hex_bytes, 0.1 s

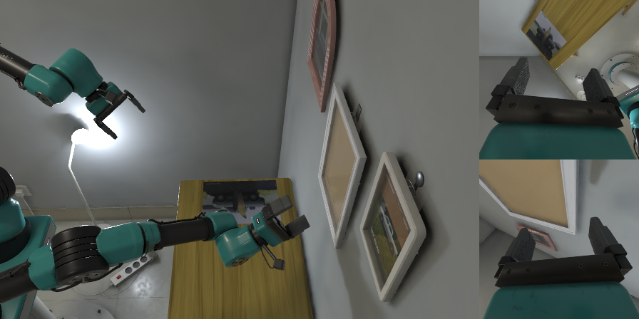R 144 832 593, 83 -49 27, 51 86 1, 94. L -313 726 828, 57 82 -12, -71 40 -58, 94. Camera 1241, 0 73 68, 100 0 0

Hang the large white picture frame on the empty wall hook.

7C878E708800800800000800800800800800800000
